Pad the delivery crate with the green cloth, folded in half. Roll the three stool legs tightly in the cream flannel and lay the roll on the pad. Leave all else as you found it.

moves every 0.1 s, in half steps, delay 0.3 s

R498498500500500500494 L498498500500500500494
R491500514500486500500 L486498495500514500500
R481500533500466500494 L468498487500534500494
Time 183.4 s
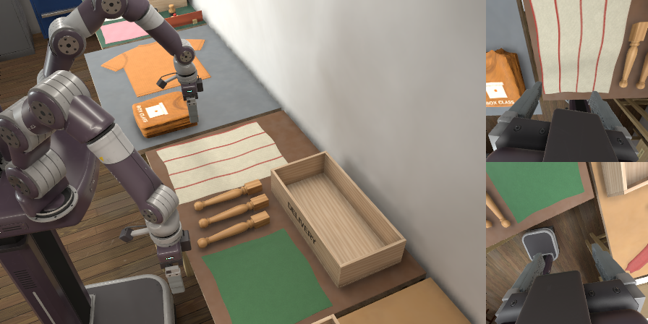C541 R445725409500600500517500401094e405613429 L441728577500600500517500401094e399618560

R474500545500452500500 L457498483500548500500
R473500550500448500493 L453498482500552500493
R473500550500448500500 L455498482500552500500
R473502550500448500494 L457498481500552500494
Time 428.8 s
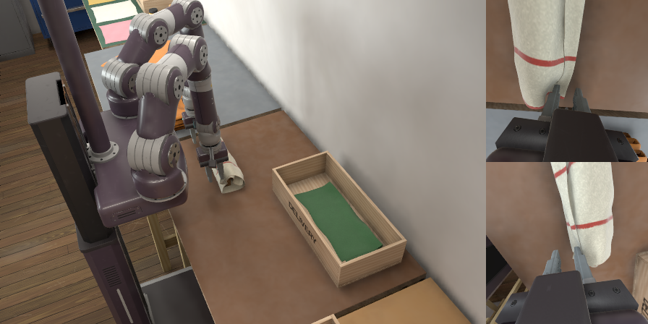C541 R458768532500600500596500528031e453642519 L439776598500600500404500472031e444650604

R485530494e488532498 L493494495e502498507
R491520495 L495496496
hold
R499498497
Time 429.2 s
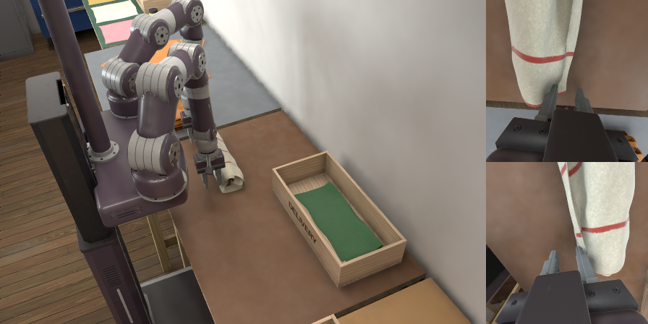C541 R454775531500600500596500528035e451650520 L438775597500600500404500472035e444649605

hold
hold
R497466497500500500506 L497468497500500500507
R495434496500500500515e488444465 L497438497500500500515
R498424499 L497430497
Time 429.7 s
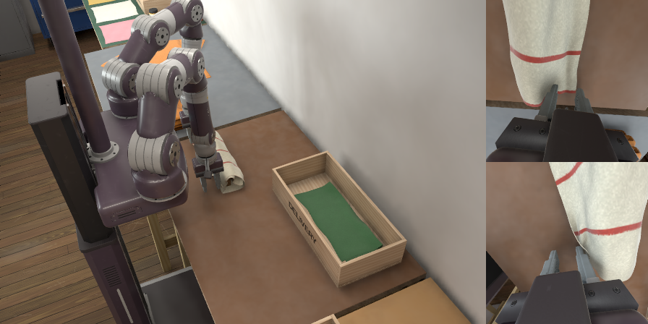C541 R454777531500600500596500528035e451650520 L437775597500600500404500472035e444649606

R504430501500500500513 L503436497500500500513
R518442515 L516450502
R532458528500500500517 L532462506500500500517
R546472537 L545472511
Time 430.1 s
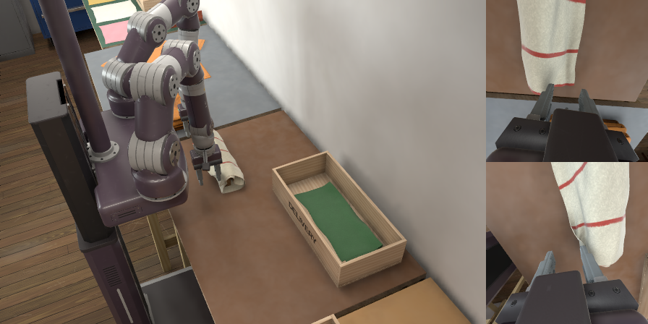C541 R453764531500600500596500528063e449637513 L437763597500600500404500472063e441635601

R554480543498500499514 L553480512499500502514
R555486541 L553486512
R547488538 L546488509
R528492522 L526492506
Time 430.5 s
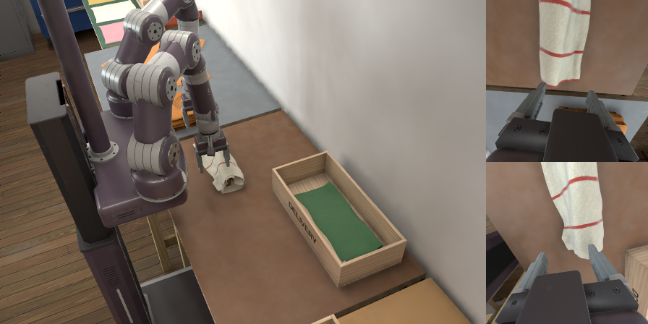C541 R461756538500600500596500528093e453634512 L445756599500600500404500472093e443628595

L508496501
hold
hold
hold
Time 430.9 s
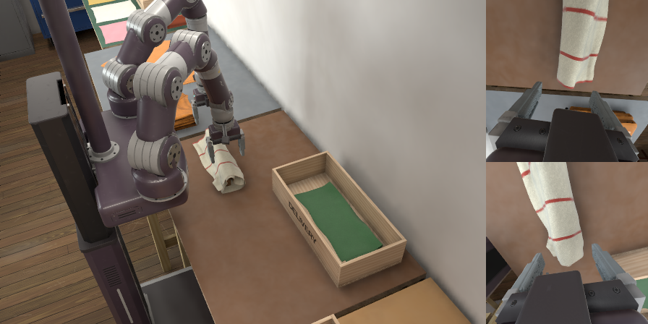C541 R470754544500600499596500528094e456635513 L453754601499600500404499472094e445628593

R501498498
hold
hold
hold
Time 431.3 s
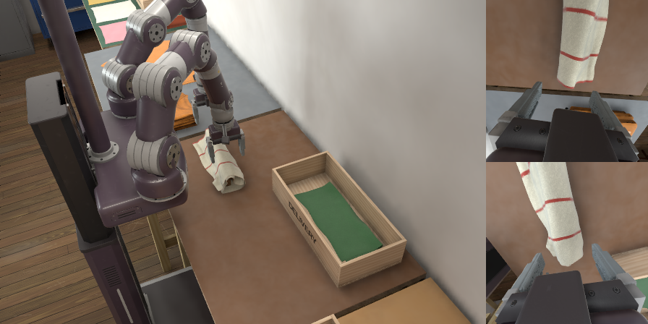C541 R469754544500600500596500528094e456635513 L453754601500600500404500472094e445628593

R500524496500498500500 L491522495
R503548493 L485546490501498498500
R505556493502498501500 L488556493
R501554496 L493554495500498500500
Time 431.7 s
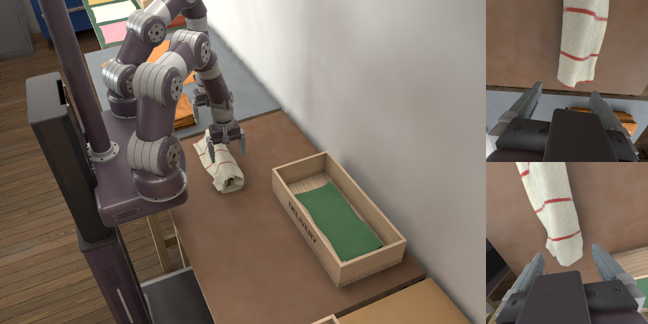C541 R470756544500600500596500529094e457637514 L452756601500600500404500472094e446630594

R500552496 L496550494
R499550497 L498548495
R499544497 L497542497
R499538497 L499536497
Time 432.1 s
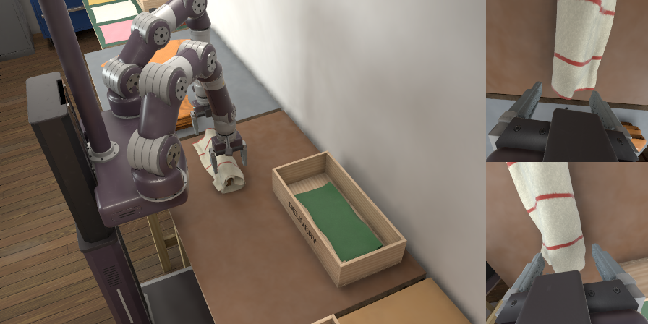C541 R470769543500600500596500529094e459647518 L451769600500600499405500470094e449641598

R499532497 L499528497
R499524497500500500491 L499522497502500501496
R497514497 L499512497
R496504499501500498492 L499502497501500498496
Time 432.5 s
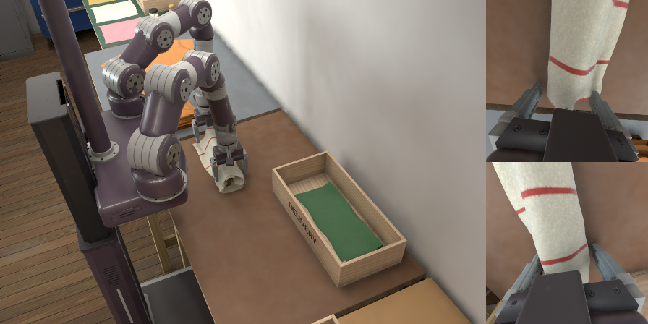C541 R470778543500600500596500529094e460655520 L450777600500600499405500470094e452650600

R497502497 L500498500
R499504497 L500500500
hold
hold
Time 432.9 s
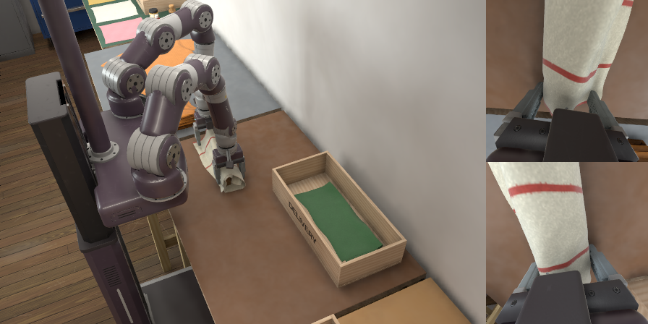C541 R470779543500600500596500530079e460656520 L450779600500600500405500470086e452652601

hold
hold
hold
hold
hold
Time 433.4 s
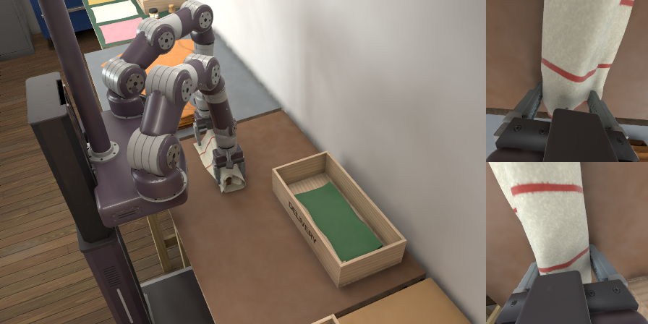C541 R470779543500600500596500530079e460656520 L450779600500600500405500470086e452652601

hold
hold
hold
hold
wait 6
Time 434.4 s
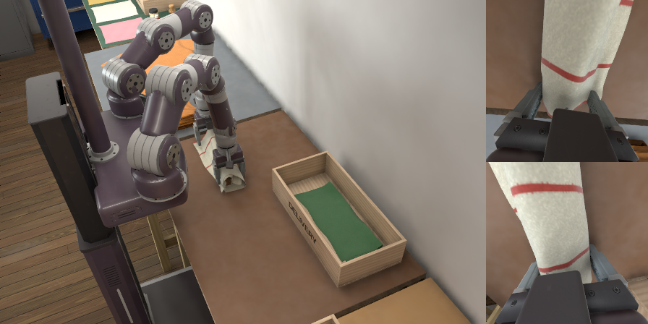C541 R470779543500600500596500530079e460656520 L450779600500600500405500470086e452652601

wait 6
R499500497
R499498497
R499496497
hold
R499496497
hold
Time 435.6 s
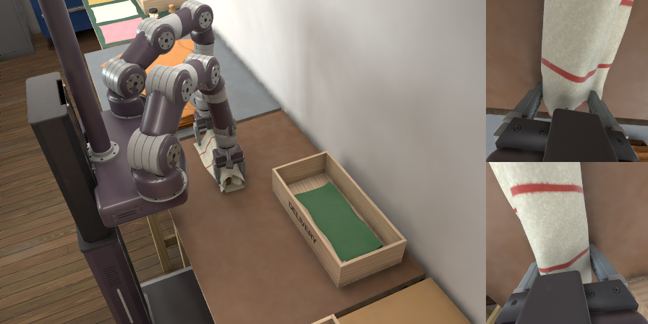C541 R470779543500600500596500530079e460656520 L450779600500600500405500470086e452652601

hold
L499498497
R499496497502500501515
hold
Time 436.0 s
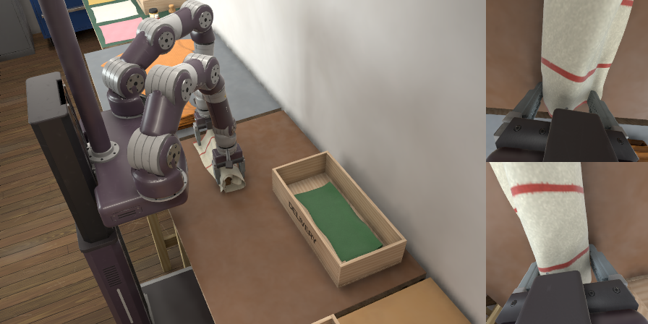C541 R470779543500600500596500529079e460656520 L450779600500600500405500470086e452652601

hold
hold
hold
R499494497
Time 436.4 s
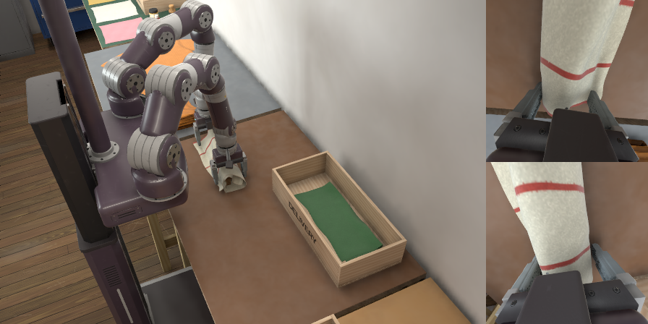C541 R470779543500600500596500529094e460656520 L450779600500600500405500470086e452652601

R499488497
R500486496507500503500
R500488494515498506500
R501490492525500508500
R504492491531500510500
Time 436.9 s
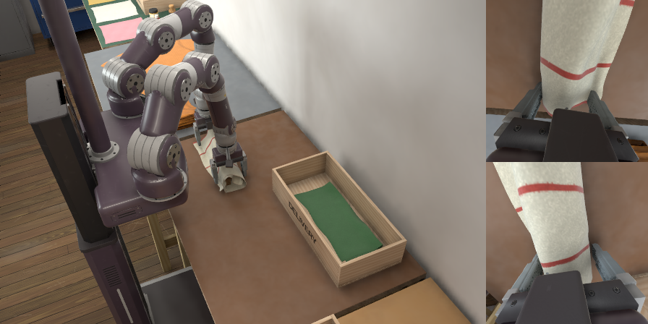C541 R470777543499600502596500529094e460654519 L450779600500600500405500470086e452652601

R502492488534500511500
R500492489534500511500e493524418
R497492490532498510500e509512454
R500494494529498507500e520504476
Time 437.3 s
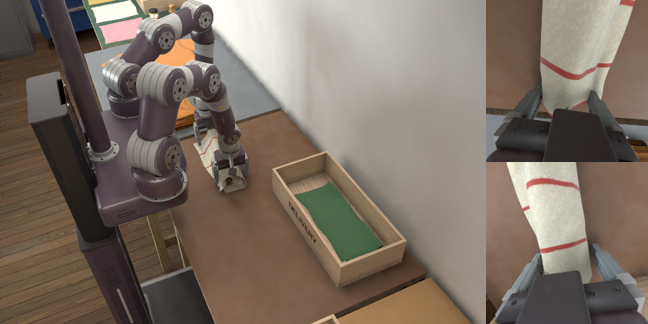C541 R471775542492597523596500530094e459656502 L450779600500600500405500470086e452652601

R503496497518500503500
R501498496
R499498497502500501500
hold
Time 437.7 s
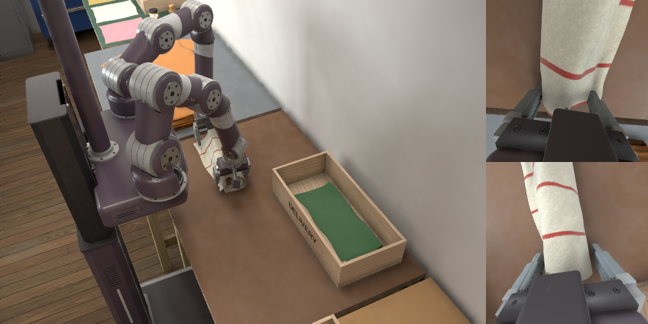C541 R471774540487590541595500530094e462658495 L451779600500600500405500470086e452652601

hold
R499498497
R499498497498500499500
R497498501486500497500
R494500504473500492500
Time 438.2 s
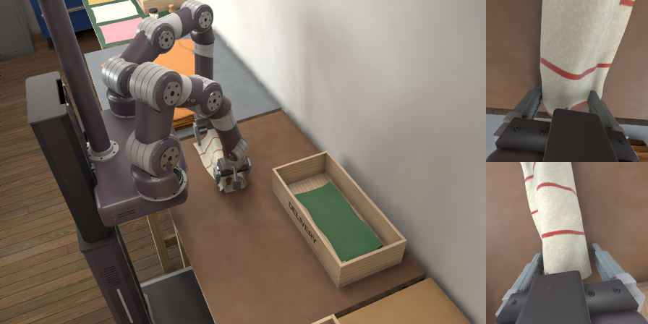C541 R471774540487590542595500530094e462658494 L450779600500600500405500470086e452652601

R495498509466500489500
R496496509466500489500
R497496507469500490500
R497498503475500492500
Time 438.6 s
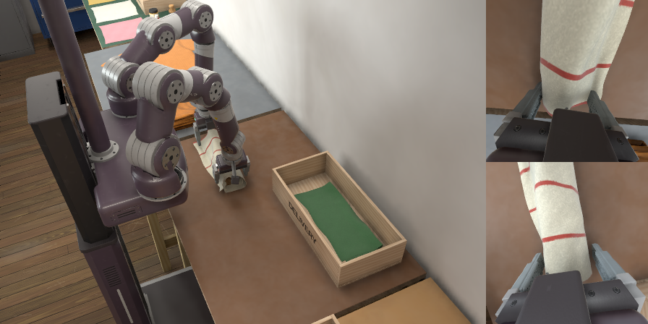C541 R470774542492596526595500530094e462653505 L450779600500600500405500470086e452652601

R496500499485500494500
hold
hold
Re498500495
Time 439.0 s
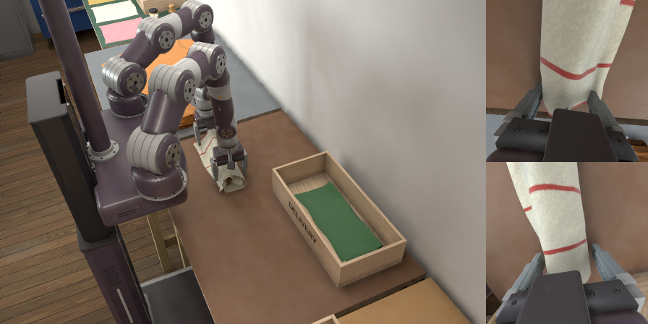C541 R470774543497600508595500530094e465648523 L450779600500600500405500470086e452652601

hold
hold
R500498500494500500497
R497500501486500499500e501500537
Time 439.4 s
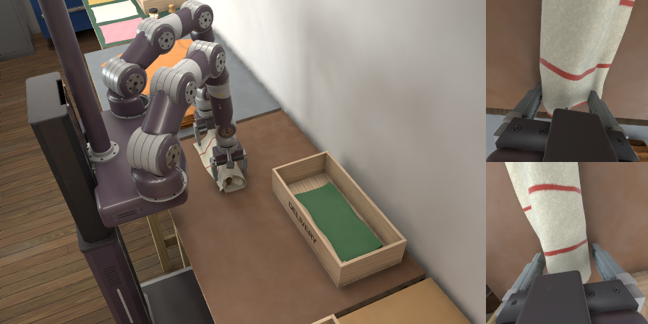C541 R470774543498600508595500530094e464648523 L450779600500600500405500470086e452652601

R496504500486500499500
R500506500490500498496
R500508496495500502491
R499506497498500506500
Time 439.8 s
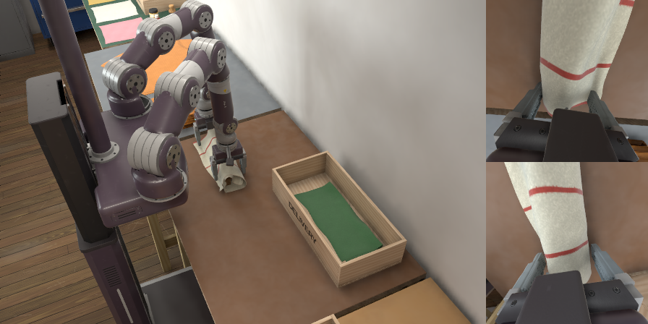C541 R469774544498600501595502530091e464648528 L450779600500600500405500470086e452652601

R501506498
hold
hold
hold
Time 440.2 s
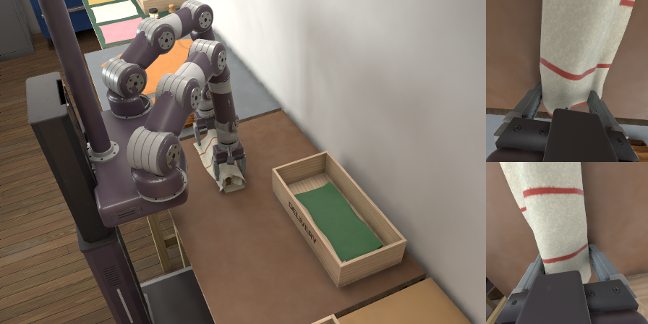C541 R470776543495600498595505530082e465650528 L450779600500600500405500470086e452652601

hold
R499498497502500501497
hold
R499500497500500500497
hold
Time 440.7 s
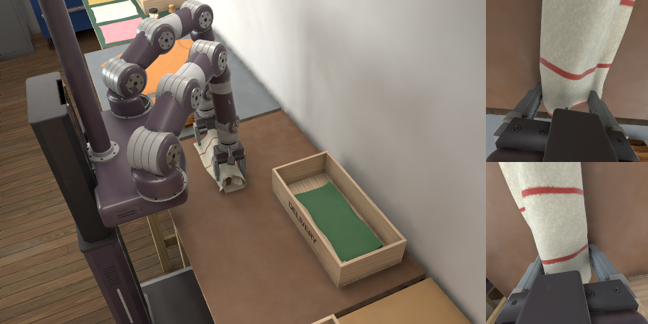C541 R470776544495600499595505530079e465650528 L450779600500600500405500470086e452652601

hold
hold
hold
hold
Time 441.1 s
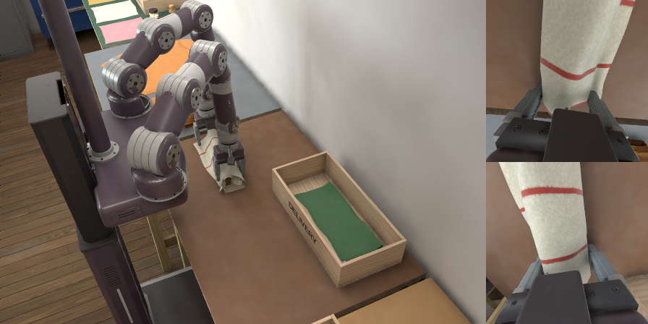C541 R470776544495600499595505530078e465650528 L450779600500600500405500470086e452652601

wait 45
R499502497
R499506497
R499508497
R499510497
R500512496
R500514496
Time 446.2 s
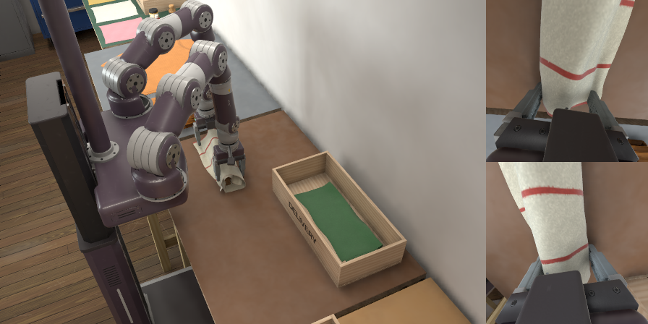C541 R470776544495600499595505530078e465651528 L450779600500600500405500470086e452652601

R500514496
R500514496
R498512495
hold
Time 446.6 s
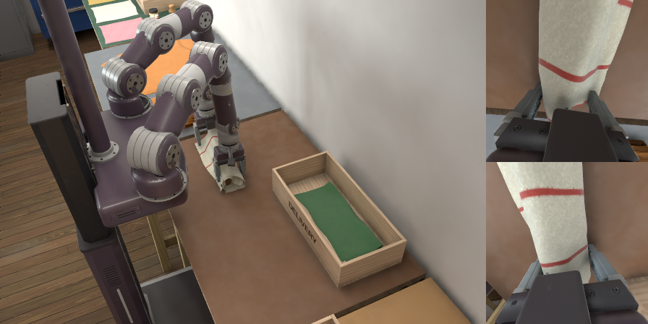C541 R470778544495600499595505530079e466652529 L450779600500600500405500470086e452652601

hold
hold
R498506495500500500490
R498504495501500498505
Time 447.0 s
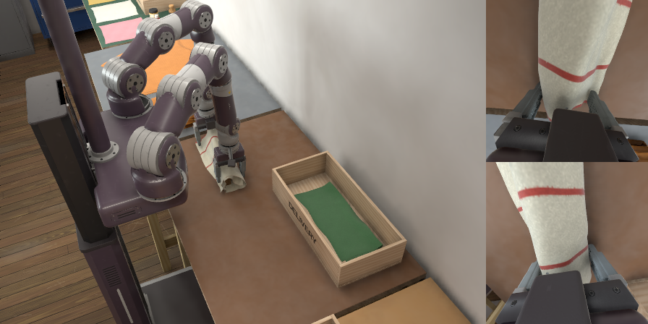C541 R470778544495600499595505530078e466653529 L450779600500600500405500470086e452652601

hold
hold
R499502497501500498500
R499504497
hold
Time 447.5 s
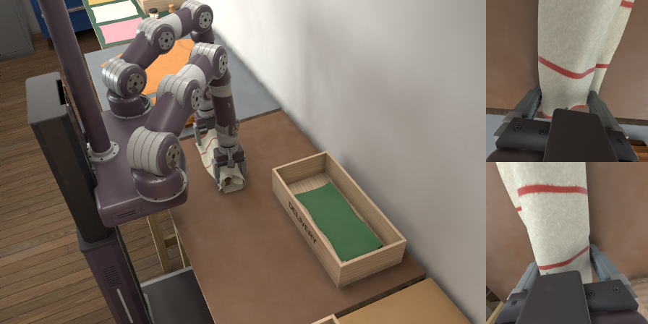C541 R470779543496600499595504530084e465653529 L450779600500600500405500470086e452652601

hold
hold
hold
R499500497500500500497
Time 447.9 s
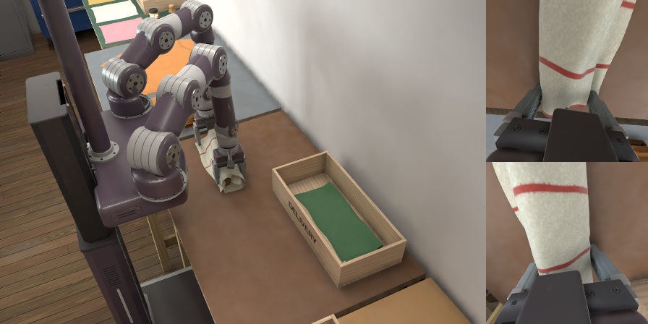C541 R470779543496600499595504530084e465654529 L450779600500600500405500470086e452652601

hold
R501500498501500498497
hold
hold
R499502497500500500500
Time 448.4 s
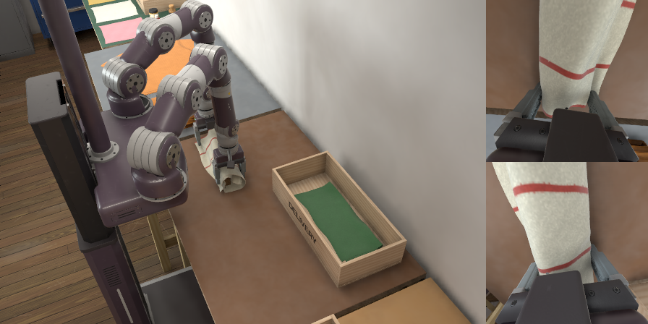C541 R469779543496600499595504530080e465653529 L450779600500600500405500470086e452652601

hold
hold
hold
L499498497500500500494
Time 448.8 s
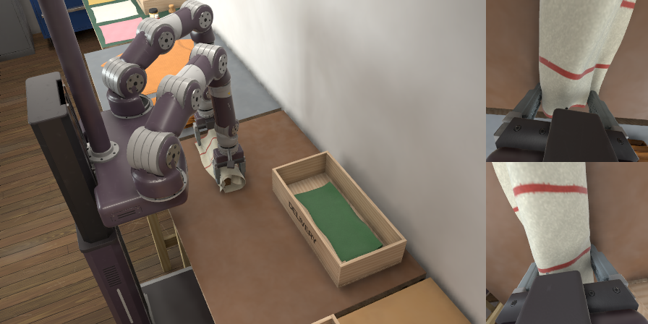C541 R470779543496600499595504530080e465654529 L450779600500600500405500470086e452652601

hold
L501498498500500500494
hold
L501498498500500500497
L499498497
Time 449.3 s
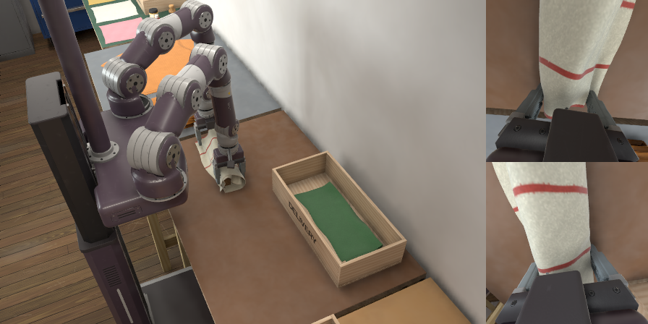C541 R470779543496600499595504530080e465654529 L450779600500600500405500470075e452652601

L499498497500500500494
hold
L501498496500500500495
hold
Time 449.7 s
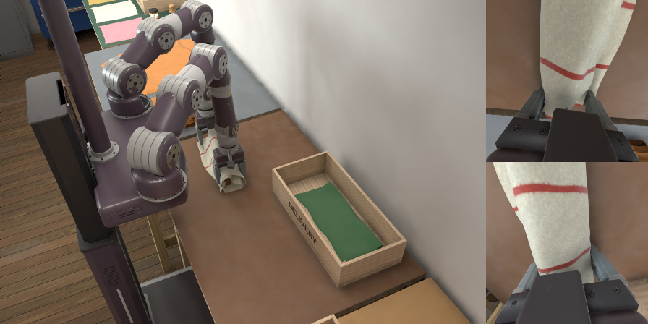C541 R470779543496600499595504530080e465654529 L451779600500600500405500470067e452652601

L500498496502500501494
hold
R501502498 L500498496500500500494
hold
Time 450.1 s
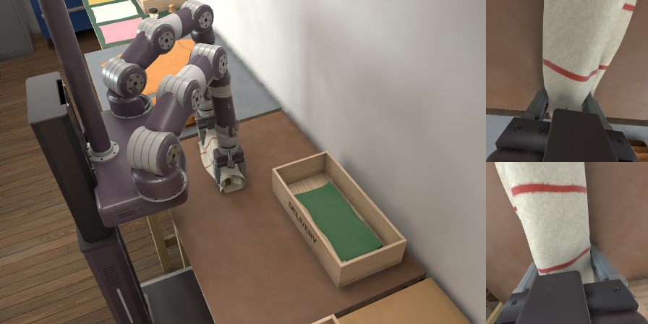C541 R469779543496600499595504530080e465653529 L451779600500600500405500470056e453652600

hold
L499498497500502500494
hold
L500500496500500500494
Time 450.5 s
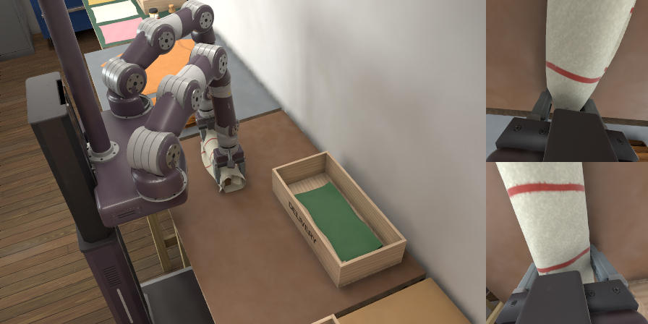C541 R469779543496600499595504530080e465653529 L451779600500600500405500470050e453652600

hold
L501498496500500500494
L502498494
L500498496500502500494
